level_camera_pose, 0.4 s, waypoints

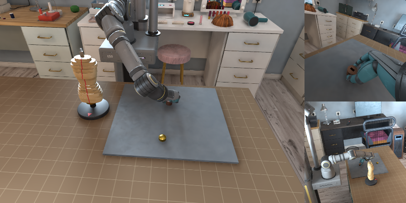R 80 525 674, -4 87 50, 100 0 9, 15, tips 13 20 105, 13 59 105, 5 36 62. Base. Camera 549, 1 62 79, 100 -1 0
R520631419496587550600500509015t500500500i500500500m500500500 B500500500

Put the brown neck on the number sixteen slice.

R515621419500587550600500500000t501515496i502486496m500500497 B500499500
